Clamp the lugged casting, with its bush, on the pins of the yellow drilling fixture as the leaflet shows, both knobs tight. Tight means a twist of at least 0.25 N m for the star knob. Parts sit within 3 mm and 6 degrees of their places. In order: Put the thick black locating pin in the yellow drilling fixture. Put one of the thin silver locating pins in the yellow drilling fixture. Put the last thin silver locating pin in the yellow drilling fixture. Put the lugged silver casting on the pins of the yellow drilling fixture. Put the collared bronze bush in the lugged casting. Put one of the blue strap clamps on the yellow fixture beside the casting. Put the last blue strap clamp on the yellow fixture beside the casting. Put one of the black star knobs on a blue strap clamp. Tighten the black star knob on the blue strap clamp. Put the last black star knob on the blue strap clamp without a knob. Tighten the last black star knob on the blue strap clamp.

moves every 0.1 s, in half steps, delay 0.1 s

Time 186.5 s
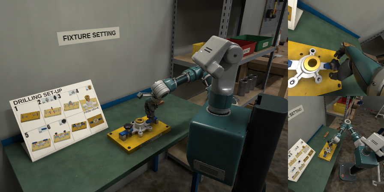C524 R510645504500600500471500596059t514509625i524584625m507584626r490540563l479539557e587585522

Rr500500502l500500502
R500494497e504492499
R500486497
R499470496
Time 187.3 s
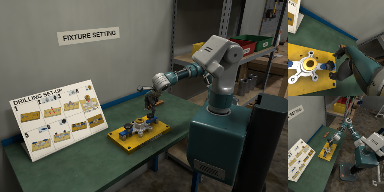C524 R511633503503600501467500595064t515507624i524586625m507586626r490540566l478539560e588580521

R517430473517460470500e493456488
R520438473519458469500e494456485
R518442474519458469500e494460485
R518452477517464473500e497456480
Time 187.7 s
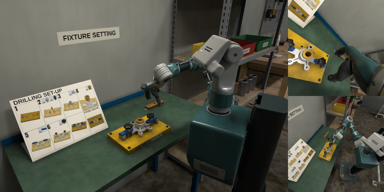C524 R515619499522596518442498581079t515500624i523594625m507594626r490540566l478539560e586571519

R511466482512476479500e503460483
R508480487508486487500
R504490495
hold
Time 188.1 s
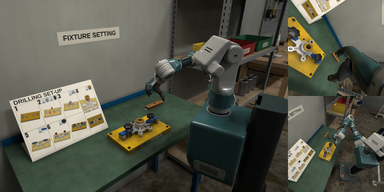C524 R517612497530590530429500571080t515500624i523594625m507594626r490540566l478539560e585564515

hold
hold
hold
hold
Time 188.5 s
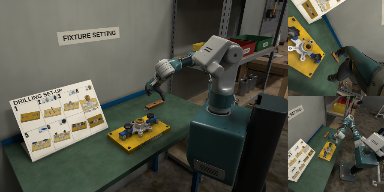C524 R518612497530591530429500571080t515500624i523594625m507594626r490540566l478539560e586564515

hold
hold
hold
hold
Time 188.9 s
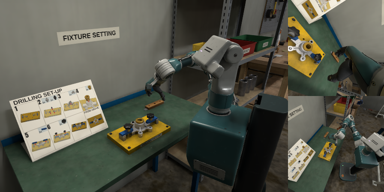C524 R518612497530591530429500571080t515500624i523594625m507594626r490540566l478539560e586564515

done
